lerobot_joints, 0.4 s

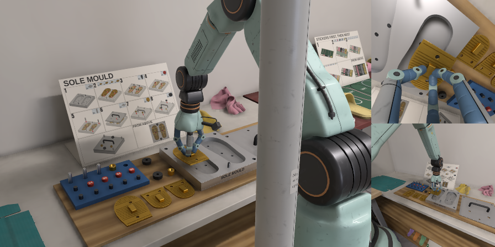R joints 6 33 102 2 37 -98, 487 -55 79, 1 1 -100, 0 100 1, 7, tips 0 -24 146, 5 3 146, -5 3 146. Torso joints 280. Base. Camera -297 527 657, 73 -53 -44, -58 -82 3
{"j1.pos": 6.5, "j2.pos": 33.4, "j3.pos": 102.1, "j4.pos": 2.5, "j5.pos": 36.6, "j6.pos": -98.4, "grip.pos": 5, "thumb_x.pos": 0.0, "thumb_y.pos": -23.6, "thumb_z.pos": 145.6, "index_x.pos": 5.1, "index_y.pos": 2.7, "index_z.pos": 145.6, "middle_x.pos": -5.1, "middle_y.pos": 2.7, "middle_z.pos": 145.7, "t1.pos": 279.7, "forward.pos": 0.0, "left.pos": 0.0, "turn_left.pos": 0.0}

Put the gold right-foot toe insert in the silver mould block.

{"j1.pos": 15.8, "j2.pos": 38.0, "j3.pos": 92.9, "j4.pos": 3.6, "j5.pos": 41.2, "j6.pos": -108.3, "grip.pos": 10, "thumb_x.pos": 0.0, "thumb_y.pos": -4.0, "thumb_z.pos": 136.4, "index_x.pos": -18.7, "index_y.pos": -10.6, "index_z.pos": 126.0, "middle_x.pos": 18.6, "middle_y.pos": -10.6, "middle_z.pos": 126.1, "t1.pos": 279.7, "forward.pos": -0.1, "left.pos": -0.2, "turn_left.pos": 0.0}
